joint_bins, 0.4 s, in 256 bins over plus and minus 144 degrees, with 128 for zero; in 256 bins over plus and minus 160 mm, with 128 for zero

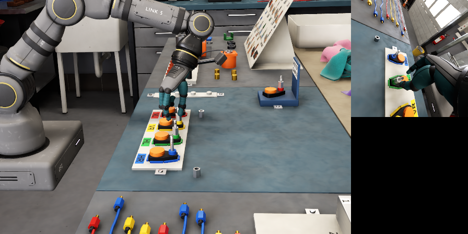R joints -5 33 -1 75 -24 99 139, 475 -46 79, 0 0 -100, -67 -75 0, 14, tips 13 20 105, 13 58 105, 5 36 62. Torso joints 470. Base. Camera 574 -1055 469, -9 93 -37, 100 8 -4

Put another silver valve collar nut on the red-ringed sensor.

127 125 129 131 124 125 122 44 128 128 128 128 129 128 128 128 128 128 128 128 128
